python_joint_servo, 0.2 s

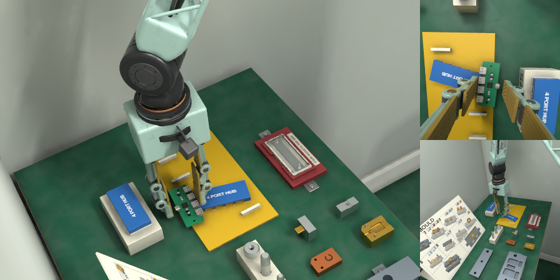R joints 43 48 106 0 27 54, 583 -518 40, -1 1 -100, 99 -12 -1, 55. Torso joints 155. Camera 836 199 996, -28 -62 -73, -87 49 -8
arm.servo_j([0.752, 0.844, 1.844, -0.004, 0.467, 0.945])
arm.gripper.move(0.055)
torso.move(0.155)

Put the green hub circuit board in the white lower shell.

arm.servo_j([0.754, 0.846, 1.847, 0.006, 0.457, 0.932])
arm.gripper.move(0.057)
